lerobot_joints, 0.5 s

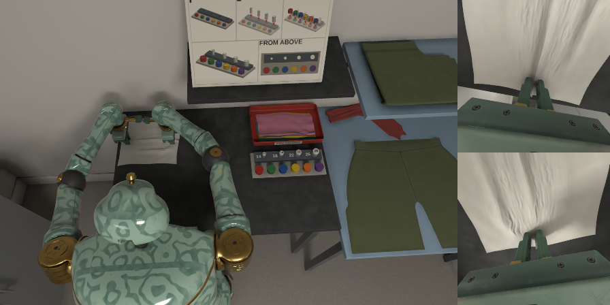R joints 99 -3 -87 44 115 -105 -10, 650 -10 13, 0 0 -100, 100 -1 0, 13. L joints 81 18 -50 63 101 -131 -11, 659 185 13, 0 0 -100, -100 1 0, 13. Torso joints 174. Base. Camera -41 -211 1197, 46 -3 -89, -6 -100 0
{"right_j1.pos": 99.2, "right_j2.pos": -2.6, "right_j3.pos": -86.8, "right_j4.pos": 43.8, "right_j5.pos": 115.4, "right_j6.pos": -105.1, "right_j7.pos": -10.1, "right_grip.pos": 12, "left_j1.pos": 81.4, "left_j2.pos": 17.7, "left_j3.pos": -49.5, "left_j4.pos": 63.1, "left_j5.pos": 100.9, "left_j6.pos": -131.4, "left_j7.pos": -10.6, "left_grip.pos": 11, "t1.pos": 173.7, "forward.pos": 0.0, "left.pos": 0.0, "turn_left.pos": 0.0}

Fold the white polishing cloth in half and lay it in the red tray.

{"right_j1.pos": 99.4, "right_j2.pos": -2.3, "right_j3.pos": -87.1, "right_j4.pos": 44.6, "right_j5.pos": 115.2, "right_j6.pos": -105.2, "right_j7.pos": -9.2, "right_grip.pos": 7, "left_j1.pos": 81.3, "left_j2.pos": 18.0, "left_j3.pos": -49.6, "left_j4.pos": 63.8, "left_j5.pos": 101.4, "left_j6.pos": -131.7, "left_j7.pos": -10.1, "left_grip.pos": 2, "t1.pos": 173.4, "forward.pos": 0.0, "left.pos": 0.0, "turn_left.pos": 0.0}
